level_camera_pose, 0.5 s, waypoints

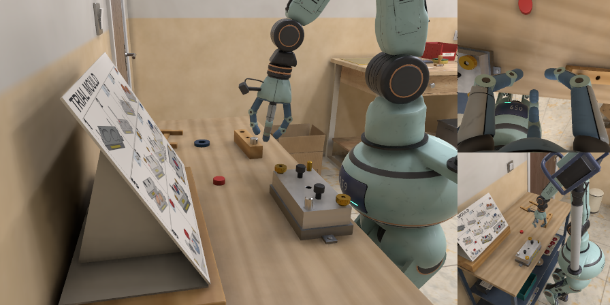R 102 311 953, -15 99 0, 15 2 99, 42, tips 0 -29 146, 25 15 146, -25 15 147. Base. Camera 428, 0 36 93, 100 0 0
R525578488485599500515502599042t500500500i500500500m500500500 B500500500

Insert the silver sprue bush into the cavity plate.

R520581518497600501491499600042m499500500
